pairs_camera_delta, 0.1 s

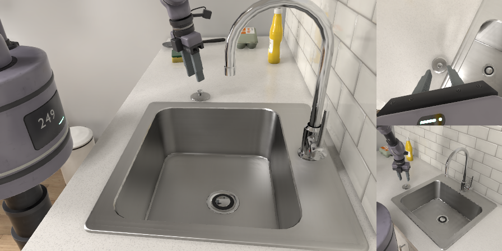R 23 -165 997, 24 78 58, 50 42 -76, 47. Camera 1366, -6 -86 -51

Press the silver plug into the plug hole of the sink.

position x=+1 y=+0 z=+1 rotation rx=+0.1 ry=+0.0 rz=+0.0 grip=-4
